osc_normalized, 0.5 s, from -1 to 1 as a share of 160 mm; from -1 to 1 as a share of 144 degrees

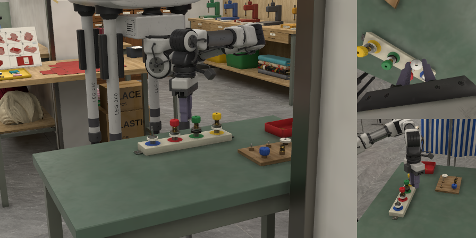R 661 -142 113, 1 0 -100, 68 -73 0, 29. Base. Camera 1895 -846 500, -84 46 -27, 49 87 -3

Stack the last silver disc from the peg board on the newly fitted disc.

[-0.355, -0.436, -0.056, 0.000, 0.000, 0.000, 0.64, 0.000, 0.000, 0.000]
